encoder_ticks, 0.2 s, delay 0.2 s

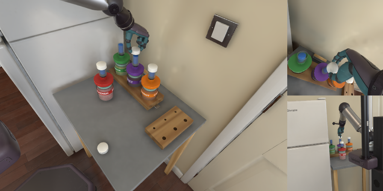R joints -20 44 -46 80 44 33 -18, 687 -104 239, 0 0 -100, 94 -33 0, 35, tips 16 19 124, 23 69 126, 6 69 125, -10 43 55, -22 42 51. Torso joints 702. Camera 171 -468 630, 58 34 -74, 57 -82 7
1825,2546,1524,2963,2549,2426,1839,35,16,19,124,23,69,126,6,69,125,-10,43,55,-22,42,51,702

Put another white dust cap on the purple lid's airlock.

1837,2558,1548,2975,2565,2392,1822,20,17,30,122,22,64,125,6,63,123,-11,42,56,-21,41,51,702
